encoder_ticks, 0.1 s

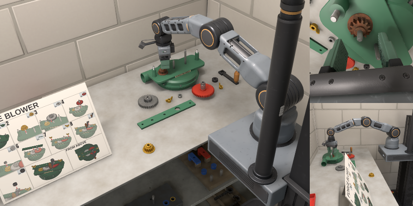R joints -6 63 48 0 69 -58, 679 60 125, 0 0 -100, 89 -45 0, 56. Torso joints 583. Base. Camera -552 787 1015, 69 -37 -62, -52 -85 -7
1985,2764,2591,2048,2837,1393,56,583,0,0,2048

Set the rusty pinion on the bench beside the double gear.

1974,2801,2557,2042,2835,1400,56,583,0,0,2048
